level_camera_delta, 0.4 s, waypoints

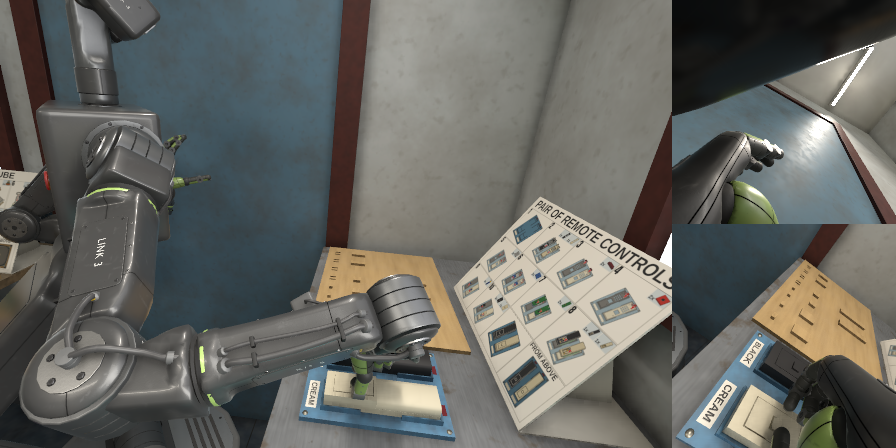R 61 394 412, -8 100 0, 8 1 100, 7, tips 17 32 107, 18 64 108, 6 43 74, -9 40 66, -22 39 59. L -367 172 927, 82 -49 29, 50 86 6, 96, tips 15 12 123, 21 -106 124, 4 -106 125, -13 -107 122, -28 -104 102. Base. Camera 435, 3 33 94, 100 -8 0

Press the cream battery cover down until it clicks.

R500514499500501492499t500499500i501496500m500500500r500500500l501500500 L500500500t500500500i500500500m500500500r500500500 B500500500
